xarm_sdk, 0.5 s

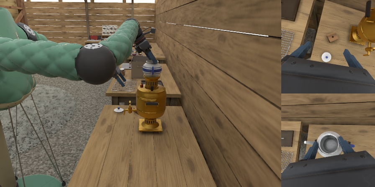R 830 14 422, 57 7 -82, 12 -99 0, 67. L 680 282 214, 57 -7 -82, -13 -99 0, 108. Base. Camera 626 -1046 628, 12 93 -35, 99 -13 1
right.set_servo_cartesian([830.0, 14.0, 422.0, 179.7, -34.9, 7.3])
right.set_gripper_position(521)
left.set_servo_cartesian([680.0, 282.4, 213.7, 180.0, -35.3, -7.4])
left.set_gripper_position(838)
base.move(0.0, 0.0, 0.0)

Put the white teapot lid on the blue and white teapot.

right.set_servo_cartesian([827.2, 12.6, 430.5, 179.6, -34.9, 7.3])
right.set_gripper_position(652)
left.set_servo_cartesian([676.3, 280.7, 203.7, 179.9, -35.2, -7.8])
left.set_gripper_position(529)
